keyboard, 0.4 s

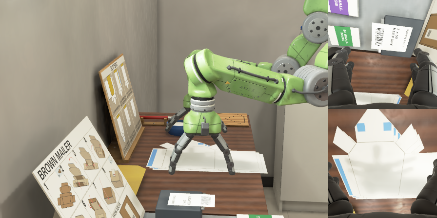R 116 546 1886, 0 100 0, 100 0 -10, 126, tips 18 -101 127, 18 102 129, -18 102 129, -18 -102 129. L 94 466 1295, 0 100 0, -100 0 1, 126, tips 18 74 147, 18 -74 147, -18 -74 147, -18 74 147. Base. Camera 617, 0 24 97, 100 0 0

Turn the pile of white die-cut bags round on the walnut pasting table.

R> a1 f68 L> f1 q16
